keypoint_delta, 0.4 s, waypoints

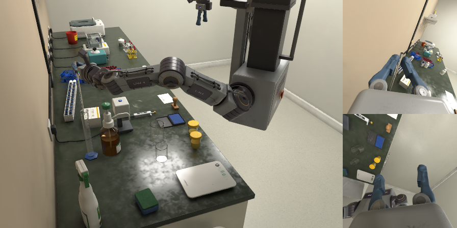R 159 367 1576, 0 100 0, 49 0 87, 72. L -375 431 1105, -73 0 69, 69 0 73, 4. Camera 892, 0 51 86, 100 0 0

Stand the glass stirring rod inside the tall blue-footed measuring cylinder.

R500500500 L500582500497500497503500503
